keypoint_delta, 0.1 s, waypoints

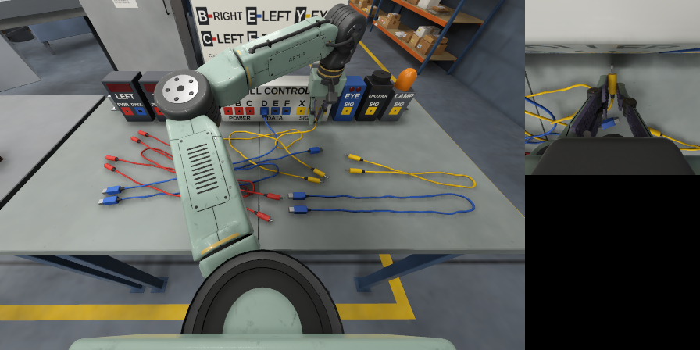R 173 368 532, 0 99 14, 100 0 0, 13. Base. Head 0 52. Camera 428, 0 78 62, 100 0 0

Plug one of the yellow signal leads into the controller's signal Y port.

R500501521511500501486500501 B500501500 E503498
